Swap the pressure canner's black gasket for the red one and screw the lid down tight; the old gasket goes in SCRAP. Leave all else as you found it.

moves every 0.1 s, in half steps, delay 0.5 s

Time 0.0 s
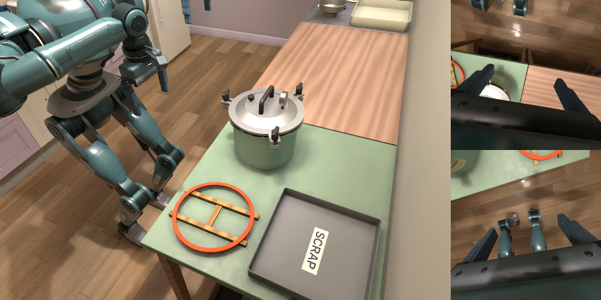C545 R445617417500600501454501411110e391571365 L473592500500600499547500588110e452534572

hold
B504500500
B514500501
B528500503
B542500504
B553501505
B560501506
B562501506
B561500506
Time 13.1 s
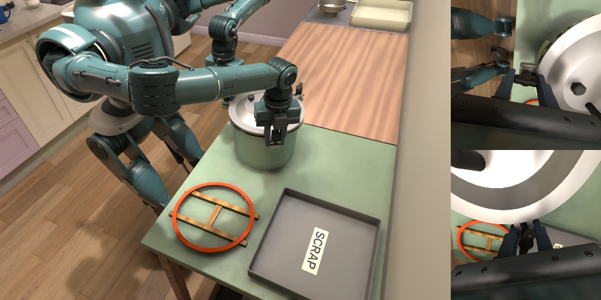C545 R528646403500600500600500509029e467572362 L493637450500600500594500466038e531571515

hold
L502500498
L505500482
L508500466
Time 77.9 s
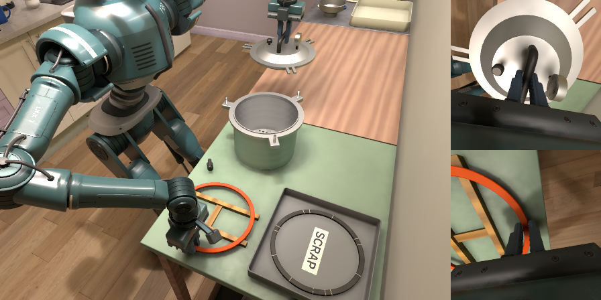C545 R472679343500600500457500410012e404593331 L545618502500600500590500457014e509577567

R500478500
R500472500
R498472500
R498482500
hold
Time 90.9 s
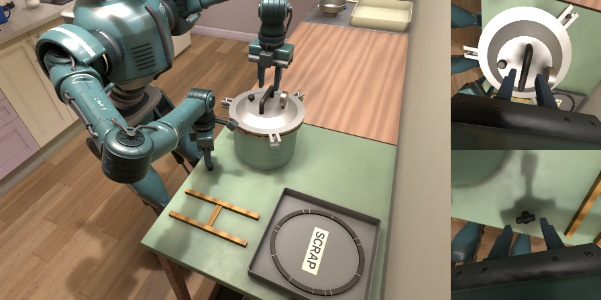C545 R478670414500600500507500400050e451597346 L527619437500600500588500452038e531569513

R500542500500504500500 L558540541502532500500
R502538500 L533544524502520500500
R500528500500500498478 L512538509
R500514500 L500522500
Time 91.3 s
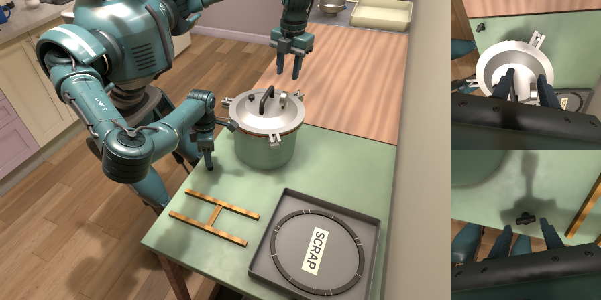C545 R479672414500600500505500400050e451598347 L544618449499600500568500427046e530571523

R500504500500500500500
hold
hold
hold
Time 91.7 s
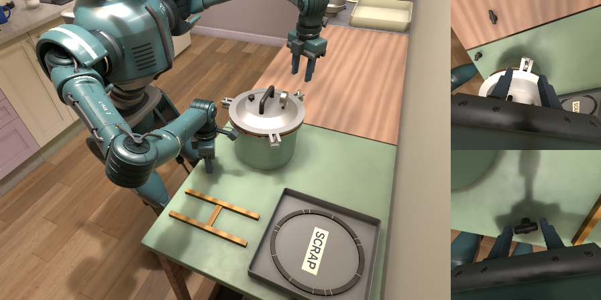C545 R479680414500600500504500400045e451602348 L552626454499600500556501417046e530576526

R500484500 L498512498
R500464500 L496526496
R500434500 L496542496
R498410500 L498550498
R498396500 L500552500e502518498
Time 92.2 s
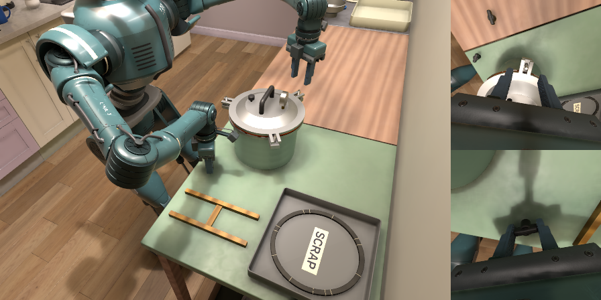C545 R479680414500600500504500400039e451603348 L552627454500600500556500417046e530576526

R500392500 L500552500e500516502
R500392502 L500544500
R502394500500506500500 L500534500500500498460
R516398497500528500500 L500516500500500498460
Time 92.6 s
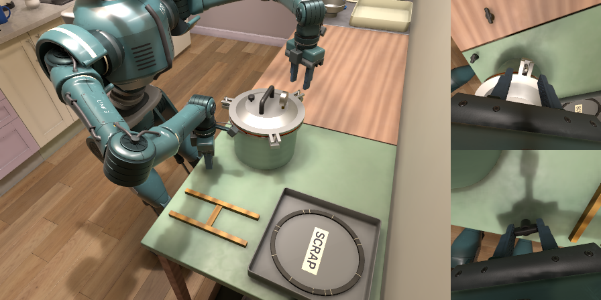C545 R479670414500600500504500400039e451596346 L552634453500600500556501417046e531580526

R532410492500554500500 L500504500500500500460
R549434489500580500500e506460508
R559460487502596500500e509470513
R563480485502602500500e513480515
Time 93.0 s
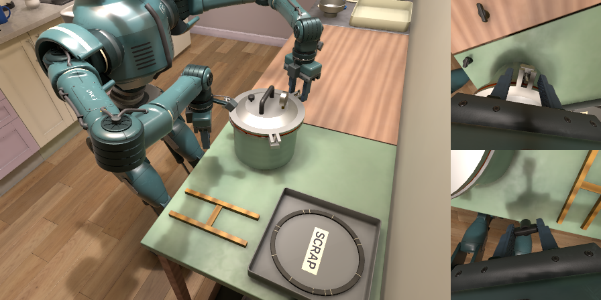C545 R479647414501600500503500400039e450583345 L552644453500600500556500417045e531583526

R563492483500604498500
R563498483500606498500
R563500485500606498500
R563500485500606498500
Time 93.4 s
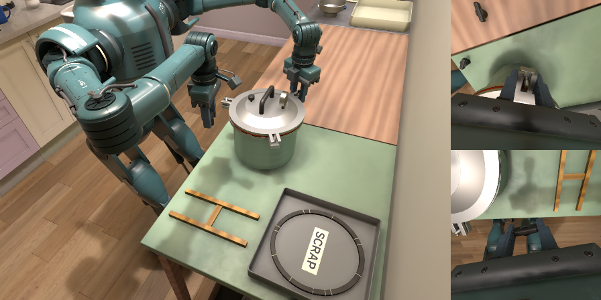C545 R487630412500600500459500409039e451574346 L552645453500600500556500417029e531584526

R563500483500604498500
R563500483500604498500e523492523
R563502485500606498500e523488525
R563500485500606498500
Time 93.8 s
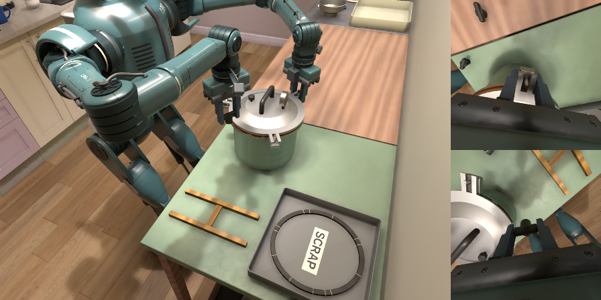C545 R502628408500600500404500473039e455573350 L552645453500600500556500417029e531584526

R561500485500600498500
R549500489500580498500
R532500494500556500500
R516500497500528500500
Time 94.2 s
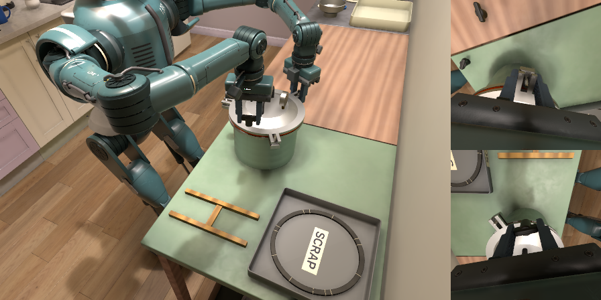C545 R514629405500600500408500540039e460571354 L552645453500600500556500417029e531584525

hold
hold
hold
R504514498500500500500
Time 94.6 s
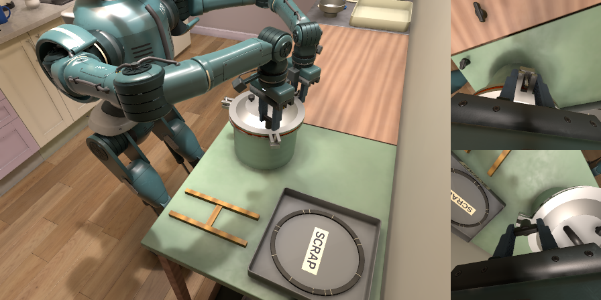C545 R525629403500600500452500588039e464571359 L552645453500600500556500417029e531584525

R508526498
R506530500
R504526500
R502520500
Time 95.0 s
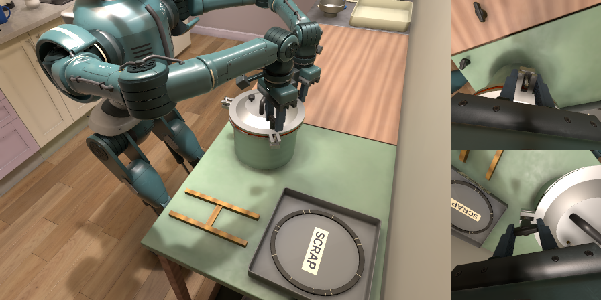C545 R526629402500600500459500591039e464571360 L552645453500600500556500417029e531584525

R502514500
R500510500
R500512500
R500510500
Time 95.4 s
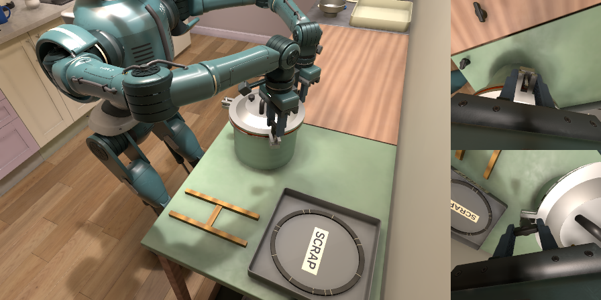C545 R528634402500600500459500591039e465574360 L552645453500600500556500417029e531584525

R500510500
hold
hold
R500504498500538498500
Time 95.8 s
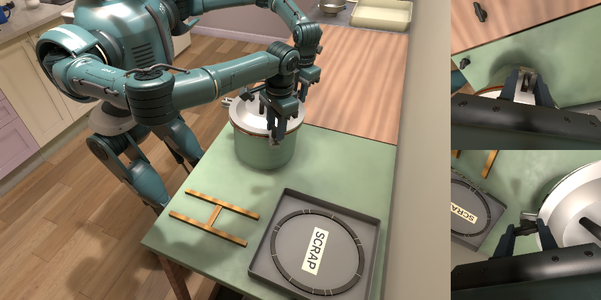C545 R528637402500600500459500591039e466575360 L552645453500600500556500417029e531584525

R500502498500572498513
R500502498498556498500
R500502500
R500500502500504500500
R496498500
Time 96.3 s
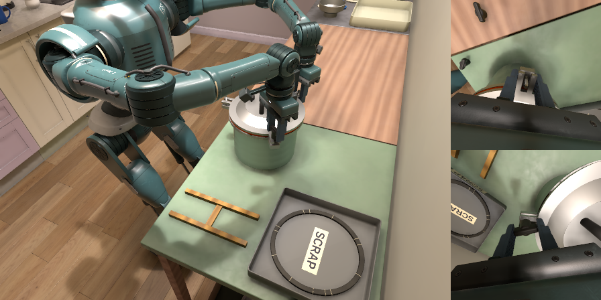C545 R528638402500600500462500592039e466576360 L552645453500600500556500417029e531584525

R480498497
R466500494
R471500482
R485500475
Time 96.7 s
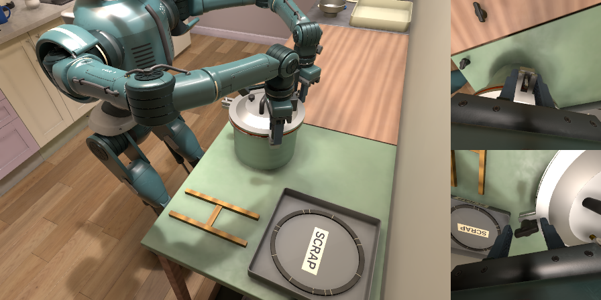C545 R528638402500600500493500600052e466575360 L552645453500600500556500417029e531584526

R503500486
R518500501
R542500508
R560500505
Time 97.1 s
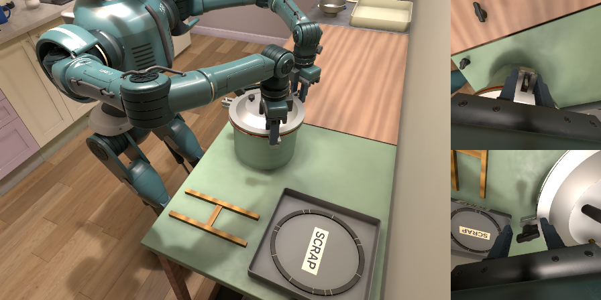C545 R523638401500600500493500600052e462575356 L552645453500600500556500417029e531584525

R554500493
R535500482
R518500467
R506500460
